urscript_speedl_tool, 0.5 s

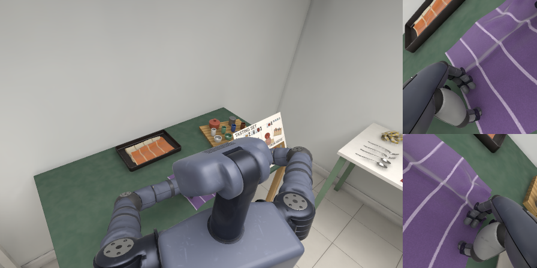R 150 944 880, 7 99 -8, -65 10 76, 31, tips 15 23 124, 23 67 125, 6 69 125, -10 40 66, -21 39 59. L 1 943 752, 6 100 -8, 58 -10 -81, 33, tips 15 -22 124, 24 -71 125, 6 -70 125, -10 -40 66, -21 -39 60. Base. Camera 1760, 4 59 80, 100 -7 0

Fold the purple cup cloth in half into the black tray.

speedl(in_tool([-0.002, 0.025, -0.002, 0.00, 0.00, 0.00]), a=5) # right
rq_move(146) # right
set_thumb([0.000, 0.000, 0.000]) # right
set_index([0.002, 0.009, -0.001]) # right
set_middle([0.002, 0.005, 0.001]) # right
set_ring([0.000, 0.000, 0.000]) # right
set_little([0.000, 0.000, 0.000]) # right
speedl(in_tool([0.000, -0.026, -0.003, 0.00, 0.00, 0.00]), a=5) # left
rq_move(161) # left
set_thumb([0.000, 0.000, 0.000]) # left
set_index([0.000, 0.000, 0.000]) # left
set_middle([0.001, -0.004, 0.002]) # left
set_ring([0.000, 0.000, 0.000]) # left
set_little([0.000, 0.000, 0.000]) # left
set_base([0.000, 0.000, 0.000])
